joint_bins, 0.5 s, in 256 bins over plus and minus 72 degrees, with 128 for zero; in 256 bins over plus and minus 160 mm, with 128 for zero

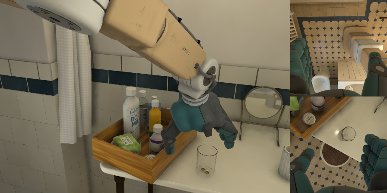R joints -32 80 84 98 -33 32, 327 -706 187, 45 -2 -89, 47 -84 26, 130, tips 0 -79 180, 43 76 184, 14 76 184, -14 76 184, -43 76 184. L joints 7 74 144 -94 107 -34, 280 337 380, 0 0 -100, 0 -100 0, 156, tips 0 97 180, 43 -93 183, 14 -93 183, -14 -93 183, -43 -93 183. Torso joints 685. Camera -336 -769 600, 87 28 -40, 31 -95 0

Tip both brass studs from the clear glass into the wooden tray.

125 124 128 130 138 158 212 128 128 128 128 128 128 128 128 128 128 128 128 128 128 128 128 128 128 128 128 128 255 128 128 128 128 128 128 128 128 128 128 128 128 128 128 128 128
